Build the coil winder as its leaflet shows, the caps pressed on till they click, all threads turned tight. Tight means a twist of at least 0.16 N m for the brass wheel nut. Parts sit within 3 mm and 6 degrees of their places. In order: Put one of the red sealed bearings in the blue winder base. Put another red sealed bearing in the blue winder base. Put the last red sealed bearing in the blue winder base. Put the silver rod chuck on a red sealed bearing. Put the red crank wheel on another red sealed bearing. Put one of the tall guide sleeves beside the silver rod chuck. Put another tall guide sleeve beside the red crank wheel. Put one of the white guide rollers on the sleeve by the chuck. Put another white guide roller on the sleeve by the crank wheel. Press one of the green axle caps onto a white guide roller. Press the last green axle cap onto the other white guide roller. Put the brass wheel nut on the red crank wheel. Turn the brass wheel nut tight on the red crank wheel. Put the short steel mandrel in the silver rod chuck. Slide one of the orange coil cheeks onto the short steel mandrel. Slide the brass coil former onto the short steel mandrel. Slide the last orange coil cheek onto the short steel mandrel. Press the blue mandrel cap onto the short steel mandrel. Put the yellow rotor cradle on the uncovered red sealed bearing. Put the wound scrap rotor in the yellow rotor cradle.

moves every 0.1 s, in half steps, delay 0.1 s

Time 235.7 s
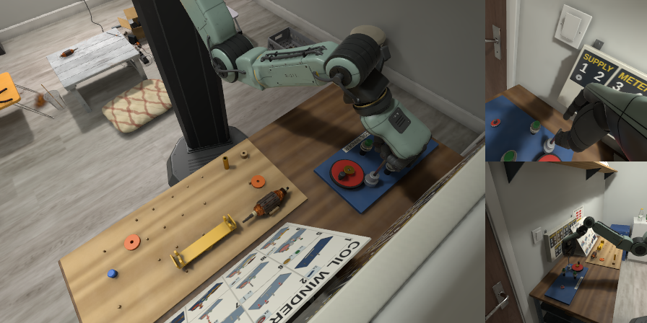C557 R578626335518598512571496429027t519525651i520591653m508552589r487549579e488608402

Rt501469495i500526495
hold
hold
Rt500498500
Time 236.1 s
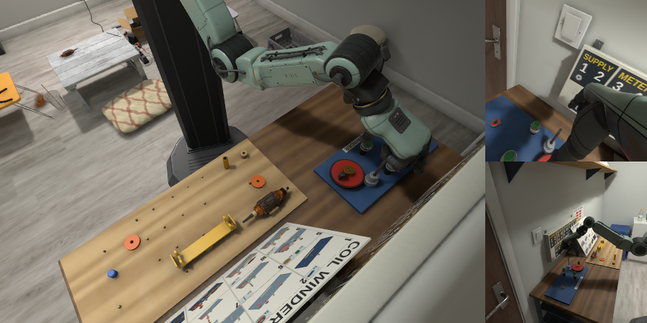C557 R578626335518598512571496429080t520488648i519622649m508552589r487549579e488608402

hold
hold
R474504494t500502500i500499500
R446508488499502502500t500504501i500495500
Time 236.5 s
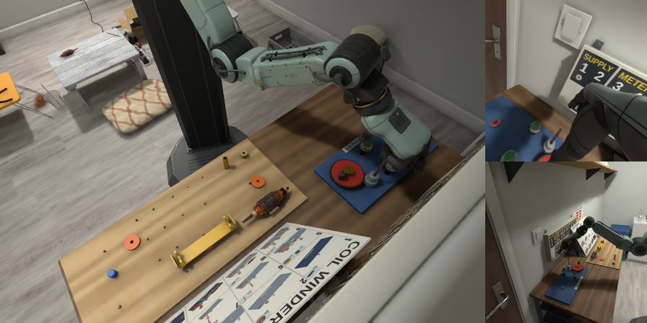C557 R578626335518598512571496429081t520487647i519622649m508552589r487549579e488608402

R423512481499504502500t500507501i500493500
R406514478499504502500t500509501i500494499
R398516476498506504500t500511500i500495498
R399518475498506504500t500511500i500494499
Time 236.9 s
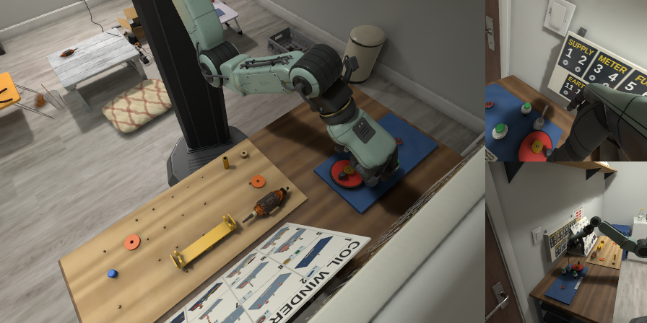C557 R559629330517598510568495427066t520496649i519611650m508552589r487549579e479613403

R399518475500506504500t500510500i500492500
R398516476499506506500t500509499i500490495
R398516476497506505500t500510494i500490490
R399516475497506505500t501511486i502491485
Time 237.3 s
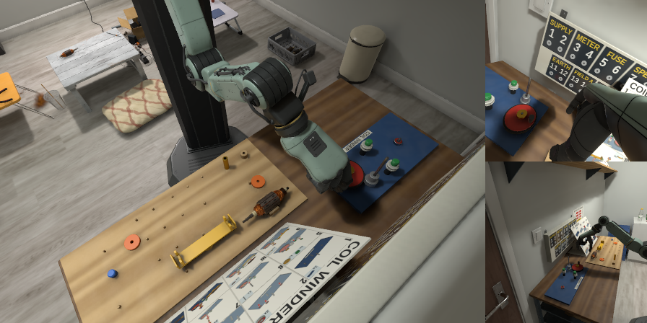C557 R539632326515599508565496424049t520508648i520601649m508552589r487549579e468618406

R399516475499508506500t501510483i502492486
R398518476499508506500t501507488i501496492
R398516476497508505500t501505493i501496496
R398518476497508505500t500502498i500499500
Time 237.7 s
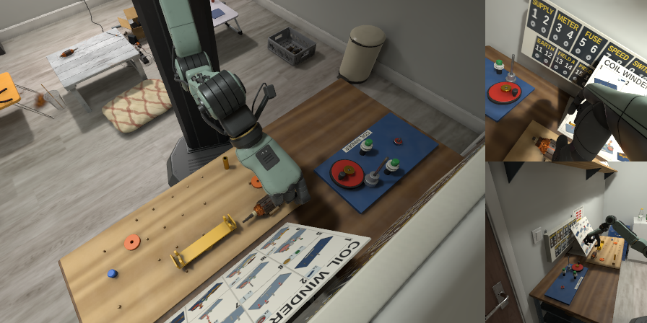C557 R513636319512599505560497420029t521522631i522589631m508552589r487549579e459622408

R399516475499508506500t501507497i501494498m500500498r500500498
R399516475499508506500t500500499i500499500m500501500r500500501
R401516475497506505500t500500501i500497499r500500501
R398516476497508505500t500498501i500502501m500500501
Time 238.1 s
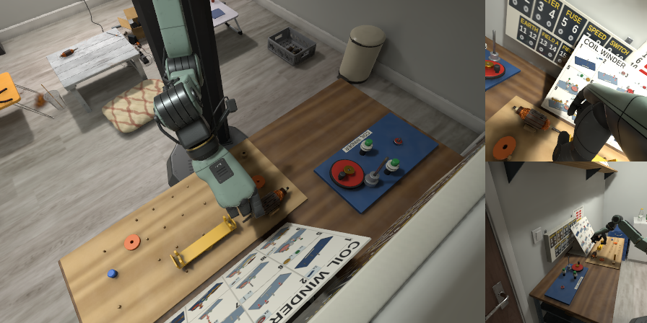C557 R490640314509600503556498417024t522526628i522586630m508553589r487548579e451623409

R398516476499508506500
R399516475499508506500
R399516475497508505500
R399516475497506505500
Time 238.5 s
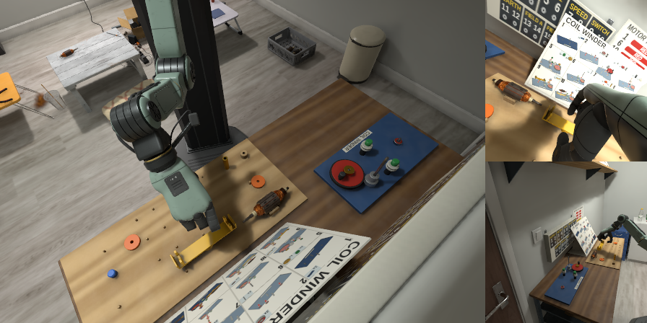C557 R467644308506600502551499414025t522525629i522587631m508552589r487549580e444623409

R399516475499506506500
R398516476499508506500
R400518477498506504500
R401516475498506504500
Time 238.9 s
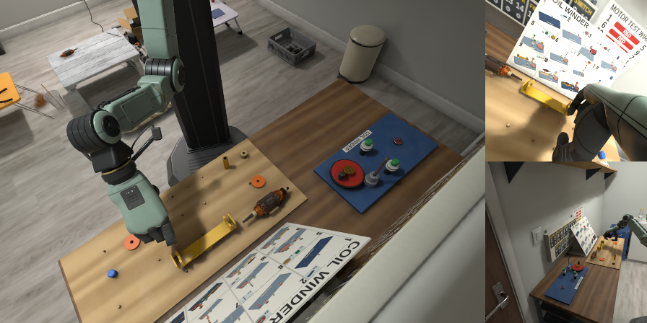C557 R444648303503600501546500411025t522525629i522587631m508552589r487549580e438622406

R407516476500506504500
R421518480498504504500
R440518487498502504500
R460516492
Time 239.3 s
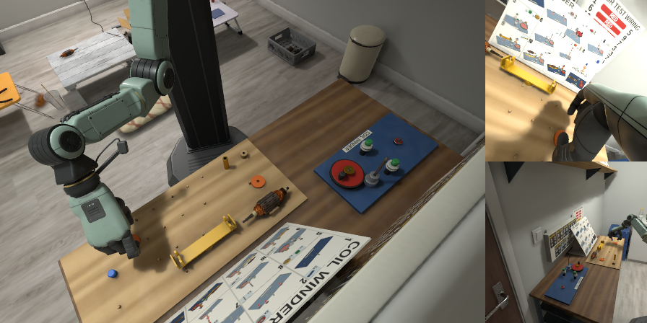C557 R425652298501600500544500410025t522525629i522587631m508552589r487549580e430619402

R480508495499502502500
hold
hold
hold
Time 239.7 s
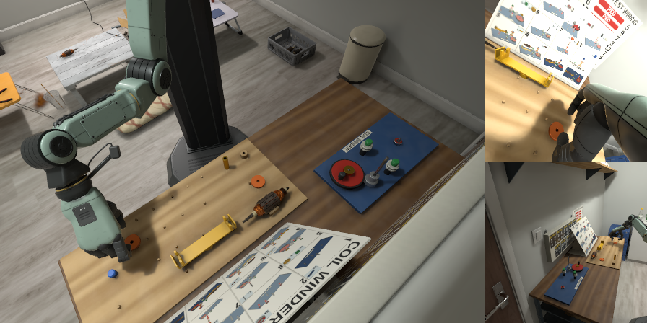C557 R421653297500600500543500410025t522525629i522587631m508552589r487549580e428618401

R500520500
R500542500
R500544500
R500534500
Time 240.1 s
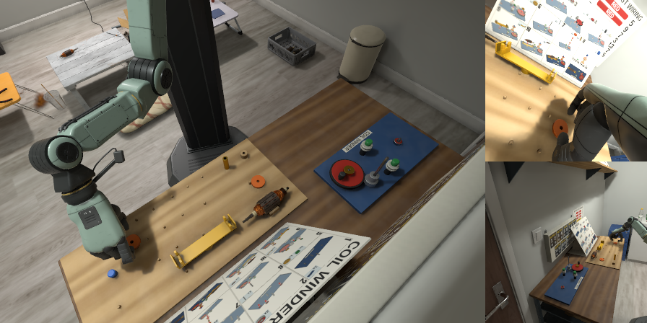C557 R421659297500600500543500410025t522525629i522587631m508552589r487549580e429619402

R502526501
R502518501
R502510501
hold
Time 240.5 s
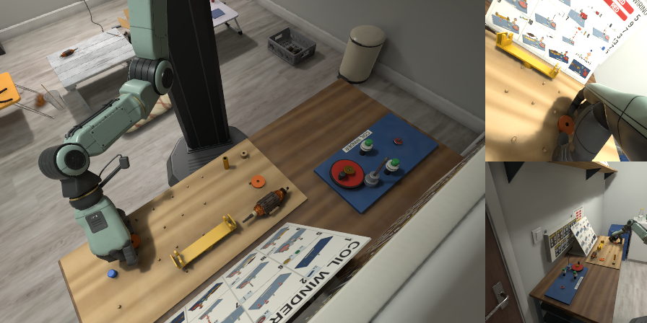C557 R421665297500600500543500410025t522525629i522587631m508552589r487549580e429620403

R500500500
hold
Rt500502500i500498500
Rt500505500i500495500
Ri500495500
Rt500504500i500495500
Rt500498500i500499500
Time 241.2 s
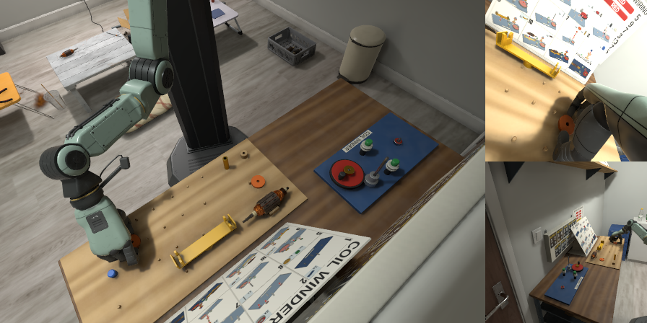C557 R421665297500600500543500410020t522529629i523583631m508552589r487549580e429620403

Rt500500499i500498499m500500499r500500499
R500498500t501502498i501497498m500499496r500500496
R500484500
R506468501t500503499i500496499m500500496r500500496
R524456505t499502500i500496499m500500496r500500497
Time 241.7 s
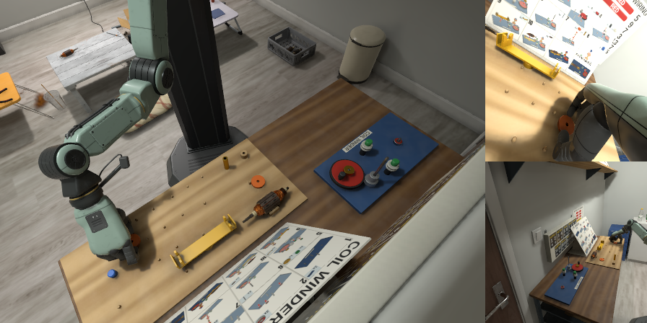C557 R421663297500600500543500410018t523529628i523582630m508552586r487549577e429620403

R548452511500498500500t499501500i500497499m500500496r500500497
R571458518m500501497r500501498
R589464522502496501500i501496499r500501498
R597472524t500502499m500501499
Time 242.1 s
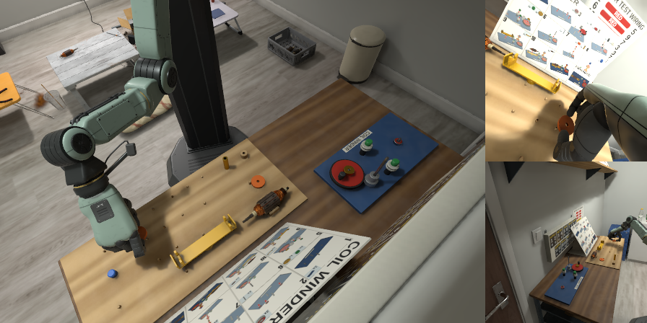C557 R431653300500600500544500410019t522529629i523582630m508552581r487549573e433621405

R600478523501496498500t500503499i501495499m500500499r500501498
R600480523501496498500m500500498
R599480525500496500500r500501498
R599480525500496500500
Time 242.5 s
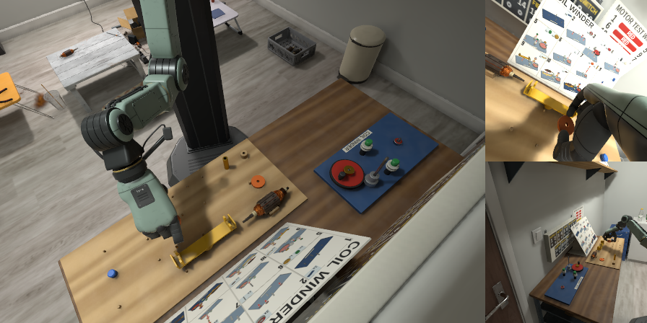C557 R453648305499600500546500411019t523529629i523582631m508553580r487550571e441623409

R599480525501496498500m500501499
R599482525501494498500
R599482525
R599480525501496498500
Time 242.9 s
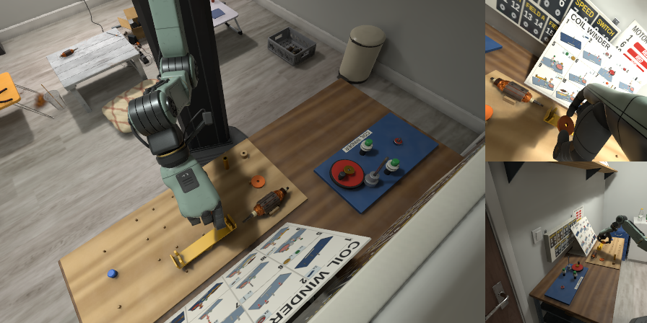C557 R475643310499600500549500413019t523529629i523582631m508554578r487551569e448624411

R597480524501494498500
R600478523
R600480523500496500500
R599480525500494500500
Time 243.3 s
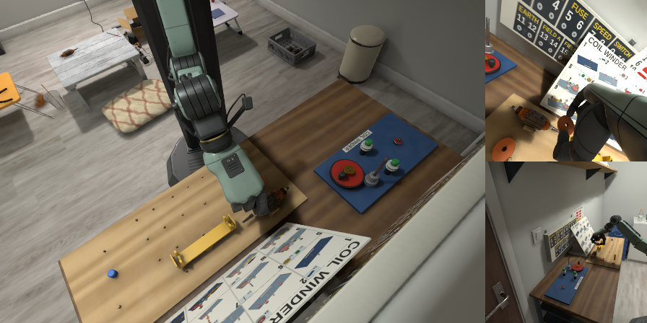C557 R498639316500600500552500414019t523529629i523582631m508554578r487551569e455623410

R599480525501494498500
R599480525499496497500
R599480525498496499500
R599480525500496500500
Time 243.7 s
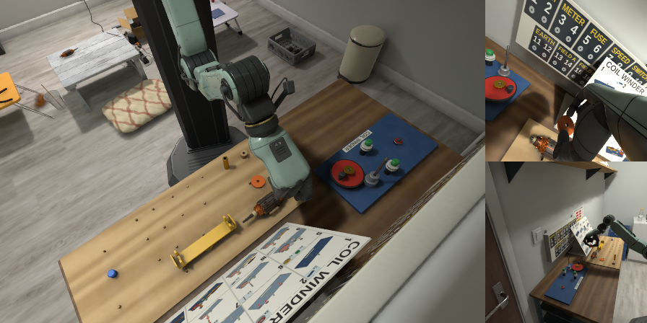C557 R520634321500600500555500416019t523529629i523582631m508554578r487551569e465621409

R599478525501496498500
R599480525501496498500
R597480524500496500500
R597480524498496499500
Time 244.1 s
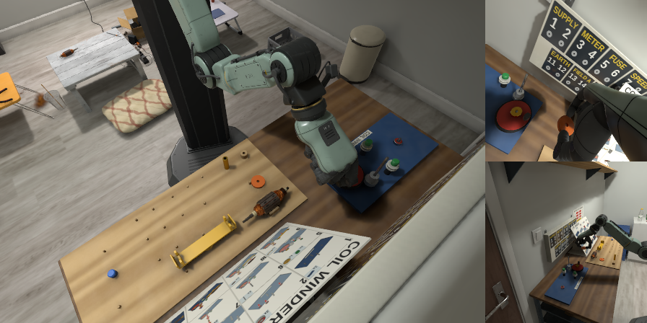C557 R543630327499600500557501418019t523529629i523582631m508554578r487551569e476616406

R599480525499496497500
R599484525501496498500
R593490524
R576500518498498499500
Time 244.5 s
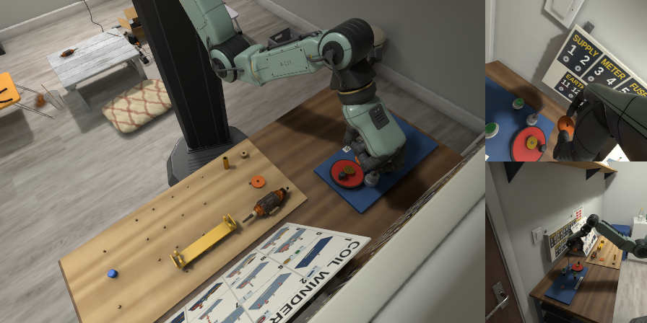C557 R565626332499600501560501420019t523529629i523582631m508554578r487551569e489610405

R556510513
R531518508499498497500
R512520503
R502516501
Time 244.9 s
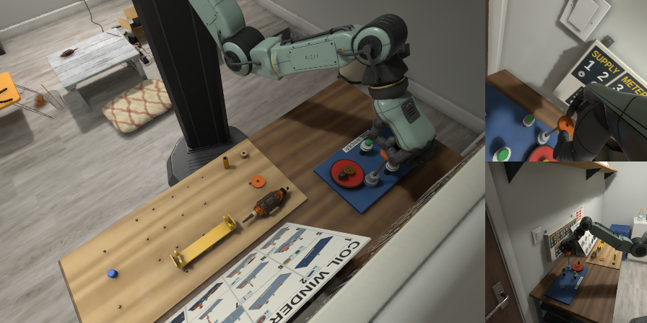C557 R578628335499600500561500420019t523529629i523582631m508554578r487551569e496606405

Rt499502499i500497499m500499501r500500501
Rm500499502r500499502
Rm500499503
Rr500499502
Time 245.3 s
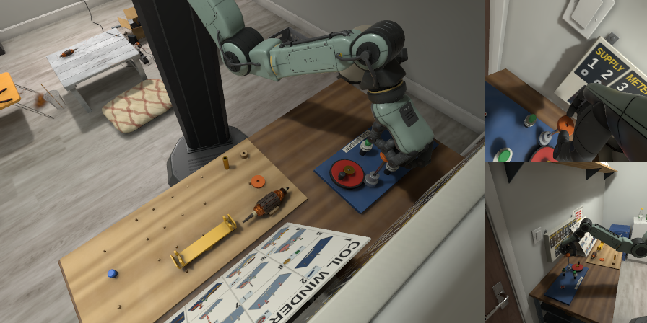C557 R579630335500600500561500421019t522529629i523582631m508553579r487551570e495606406

R500502500
R502506501
R502508501
R500510500
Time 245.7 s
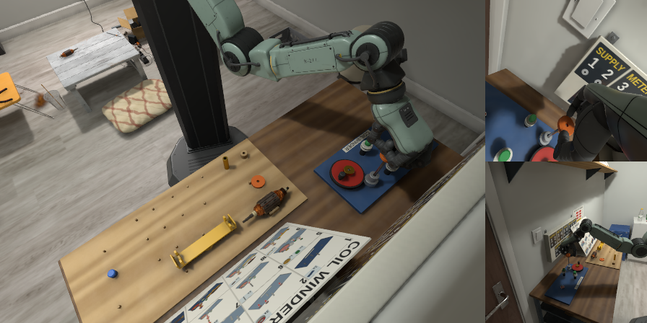C557 R579630335500600500561500421019t522529629i523582631m508553581r487550572e495607406

R498512499
R498510499
R500510500
R500512500
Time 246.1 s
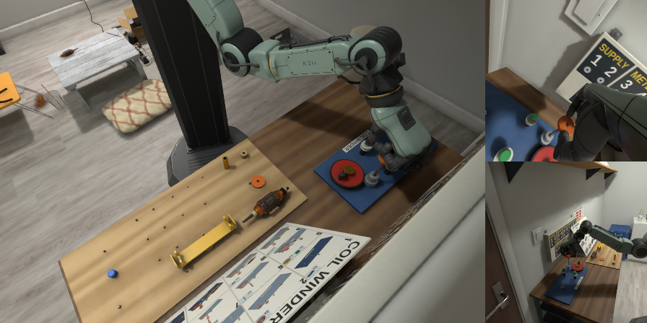C557 R579633335500600500561500421019t522529629i523582631m508553581r487550572e494607407

R500512500
R500510500
R500510500
R500510500
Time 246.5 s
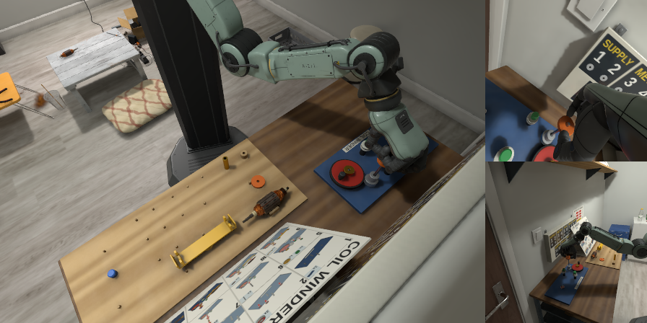C557 R579635335500600500561500421019t522529629i523582631m508553581r487550572e494608407

R500510500
R500510500
R500510500
R500510500
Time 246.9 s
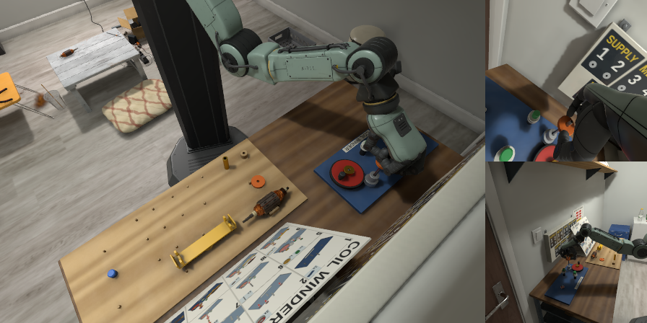C557 R579638335500600500561500421019t522529629i523582631m508553581r487550572e493608407

R500510500
R499510502
R499510502
R500510500
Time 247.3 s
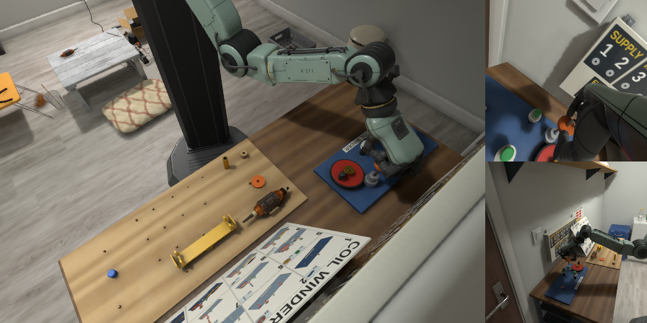C557 R579640335500600500561500421019t522529629i523582631m508553581r487550572e493609408

R498510499
R498510499
R500510500
R500510500
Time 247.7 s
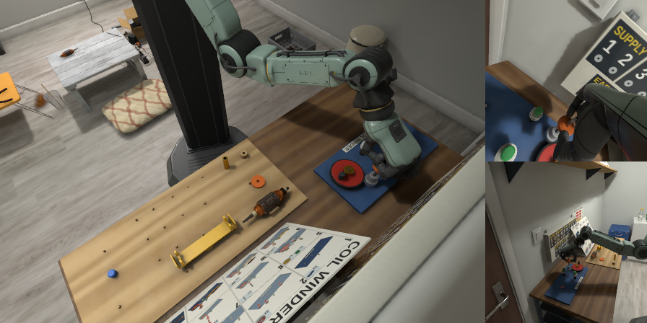C557 R579642335500600500561500421019t522529629i523582631m508553581r487550572e492609408

R500512500
R500510500
R500510500
R500510500
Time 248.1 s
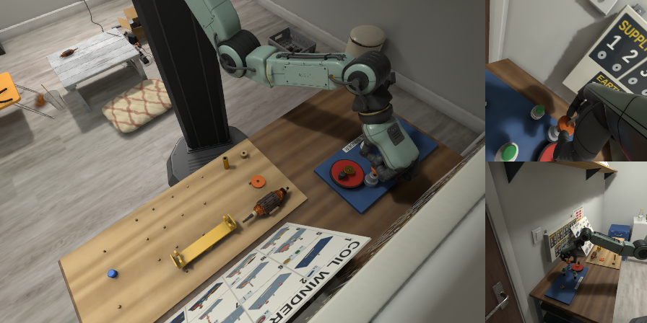C557 R579645335500600500561500421019t522529629i523582631m508553581r487550572e492609408

R499510502
R499510502
R500512500
R500510500
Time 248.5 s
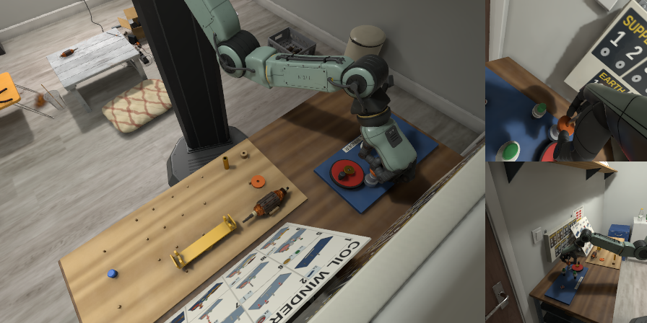C557 R579647335500600500561500421019t522529629i523582631m508553581r487550572e492610409

R498510499
R500510500
R500510500
R500510500
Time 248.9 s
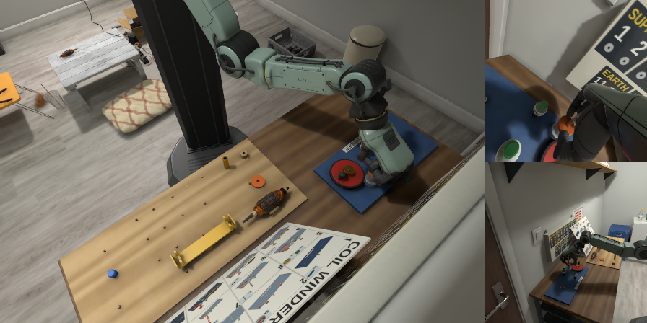C557 R579650335500600500561500421019t522529629i523582631m508553581r487550572e491610409

R500510500
R500508500
R500506500
hold
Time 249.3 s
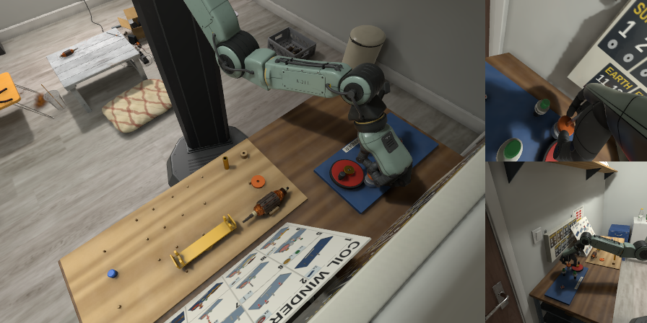C557 R579652335500600500561500421019t522529629i523582631m508553581r487550572e491611409

hold
R500502500t500501499i500498499
R500500500t500500501i500499500
Rt500499500i500501500
hold
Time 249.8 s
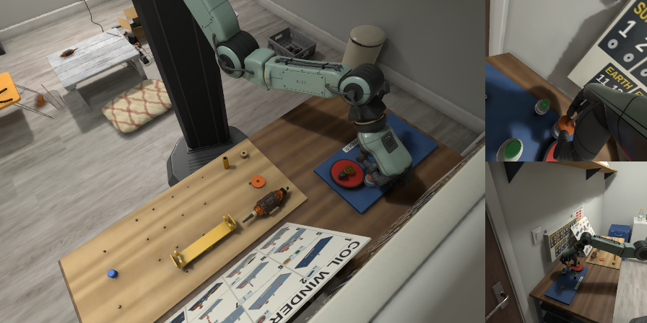C557 R579652335500600500561500421019t522529629i523582631m508553581r487550572e491611409

Rt500498500i500502500
R500496500t500498500i500502500
R500482500t500497500i500503500
R500468500i499503500m500500501r500500501
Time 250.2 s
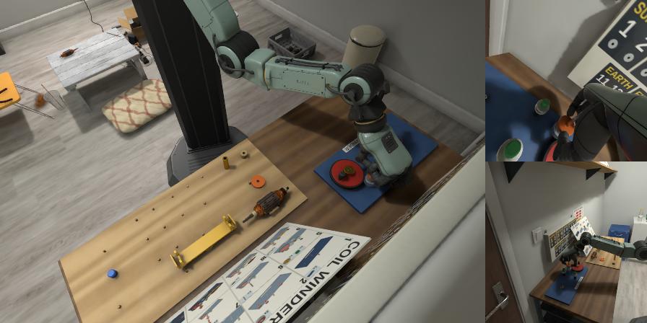C557 R579652335500600500561500421022t522527629i523584631m508553581r487550572e491611409

R500452500t500499500m500500505r500499504
R497438501i500501499m500500506r500499505
R488424501m500500505r500499505
R474418503t500501500m500500503
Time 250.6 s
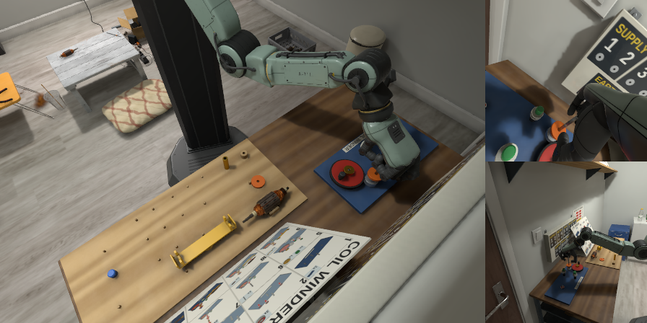C557 R579641335500600499561499421025t522525629i522587631m508552586r487549576e492609408

R440442509500498500500m500500502r500500502
R407478514
R391504515500498500500
R391514515
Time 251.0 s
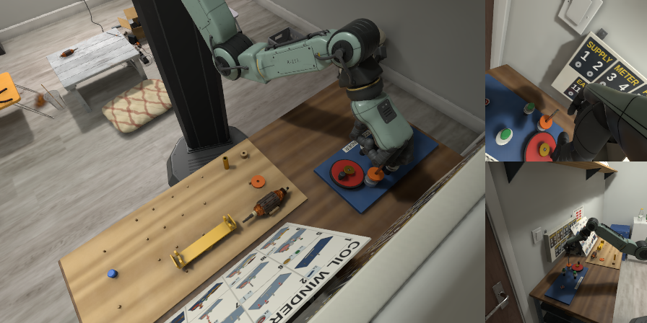C557 R566629337501600499561498421024t522526629i522587630m508552589r487548579e487613409

R393520516500498500500
R393522516
R393522516499498502500
R393520516500496500500
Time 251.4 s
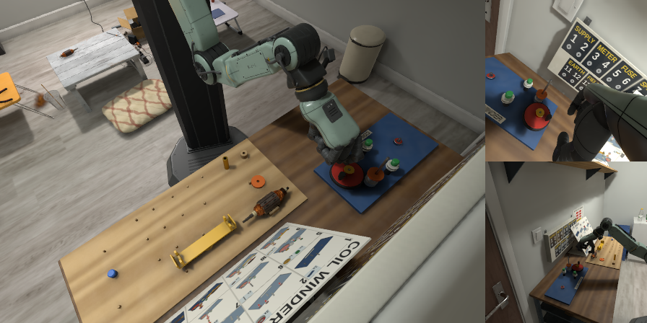C557 R543632341502600498562497422024t522526629i522587630m508552589r487548579e471622417

R391520515500496500500
R391520515
R392520518498498499500
R392522518
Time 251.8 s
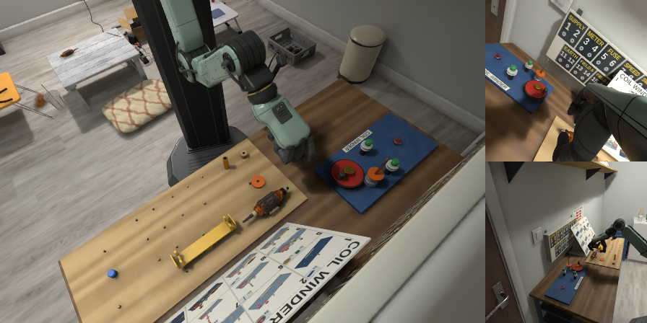C557 R522636344503600496564495424024t522526629i522587630m508552589r487548579e456628427

R393522516
R396520515499498502500
R403520514
R413522512500498500500
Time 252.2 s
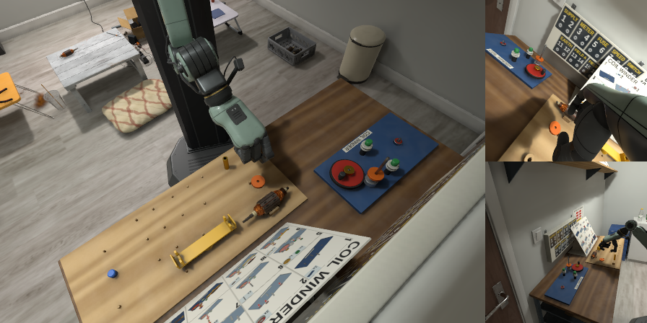C557 R495640348504600495565493425024t522526629i522587630m508552589r487548579e446631440

R433522510
R455520507
R479512503
hold
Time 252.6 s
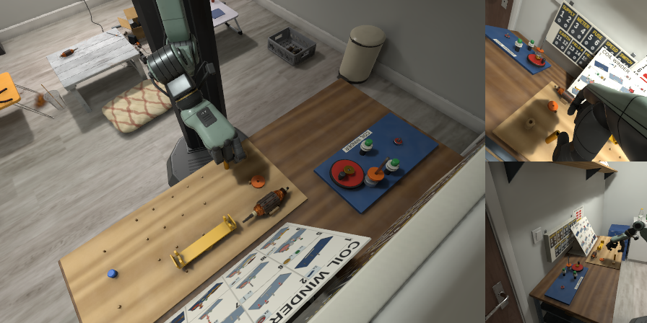C557 R480645350505600494566492425024t522526629i522587630m508552589r487548579e443631448

hold
hold
R500520500t500502500i500498500
R500540500t500505500i500495500
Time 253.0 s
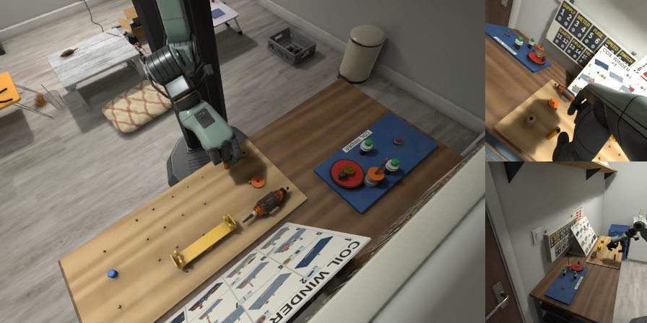C557 R479645351505600495566493425024t522526629i522587630m508552589r487548579e443631448

R500542500
R500536500i500495500
R500528500i500495500
R500518500t500501499
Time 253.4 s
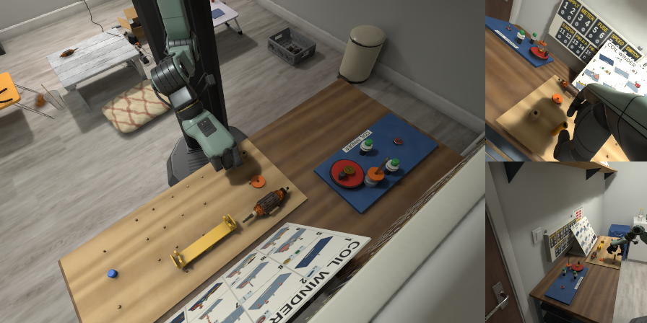C557 R479654351504600495566493425017t522531629i523582630m508552589r487548579e443631452

R500510500t500502500i500498500
Rt500499500
Rt501502499i501497499m500500499r500500499
Rt500501500i500500501m500500501r500500501
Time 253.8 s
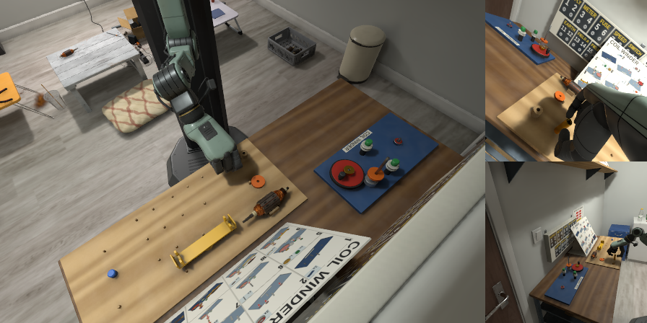C557 R479657351504600495566493425014t522532629i523578630m508552589r487548579e443631453

Rt500504500i500499500r500500501
Rt500504500i500496500
Rt500504500i500495500
Rt500503500i500495500
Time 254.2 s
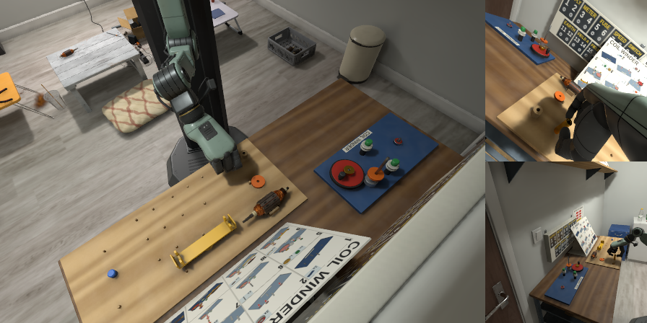C557 R479657351504600495566493425008t522536628i524575630m508552590r487548580e443631453

Rt500503500i501495500
Ri501495500
Rt500502500i501495500
Rt500499499i500499499m500500499r500500499
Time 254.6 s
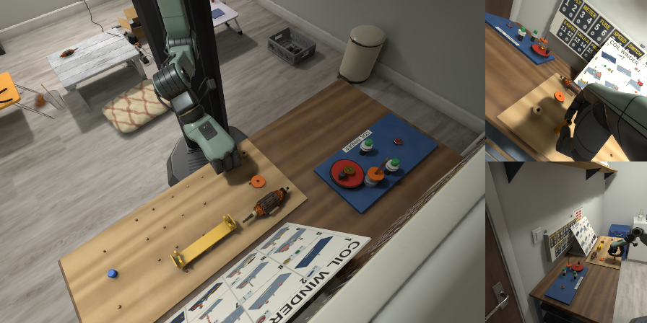C557 R479657351504600495566493425003t522539629i525569631m508552590r487548580e443631453

Rt500502498i500498498m500500496r500500496
hold
R500498500t501504499i501497499m500500496r500500496
R500484500m500500496r500500497
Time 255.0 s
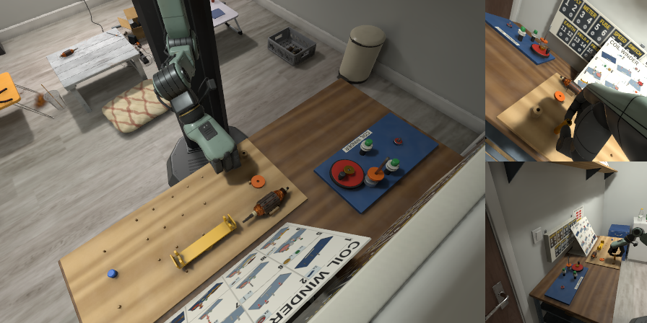C557 R479657351504600495566493425002t522539628i524569630m508552586r487548576e443631453

R503468499i500496499m500500496r500500497
R520460496t500504499m500500496r500500497
R541454493m500500496r500501497
R567456490i501496498r500501497
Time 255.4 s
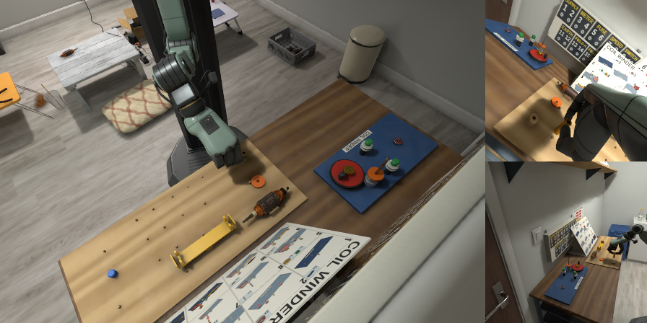C557 R482650350505600495566493425002t523539628i524568631m508553581r487549572e443631450

R588460486500498500500m500501498r500501498
R595464485
R595466485501498498500r500501499
R596466484501496498500
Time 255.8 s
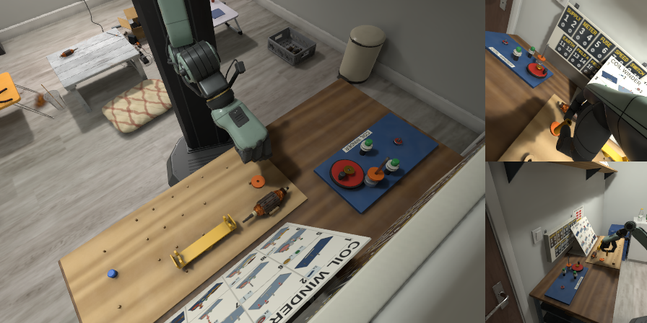C557 R502641347504600495567493426002t522539628i525568631m508554578r487550570e447630439

R596466484
R598466484
R597466486498498499500
R595468485498496499500
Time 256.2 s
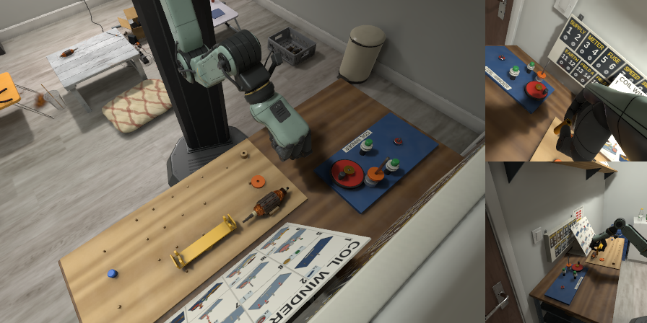C557 R521634344504600495568494427002t522539628i525568631m508554578r487550569e457627425

R595468485
R595466485501498498500
R595466485
R594468483499498497500
